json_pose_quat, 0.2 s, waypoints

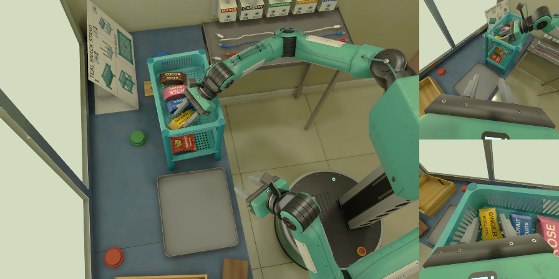R 760 -306 293, 72 30 -63, 39 -92 0, 48. L 633 24 444, 39 -64 -66, -89 -46 -9, 45. Base. Camera 832 318 1433, -12 -42 -90, -98 22 3
{"right": {"position": [0.760, -0.306, 0.293], "rotation": [0.084, -0.885, -0.180, -0.422], "gripper": 0.048}, "left": {"position": [0.633, 0.024, 0.444], "rotation": [0.180, 0.769, -0.490, 0.370], "gripper": 0.045}, "base": [0.000, 0.000, 0.000]}

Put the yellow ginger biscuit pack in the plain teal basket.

{"right": {"rotation": [0.083, -0.885, -0.180, -0.422]}}
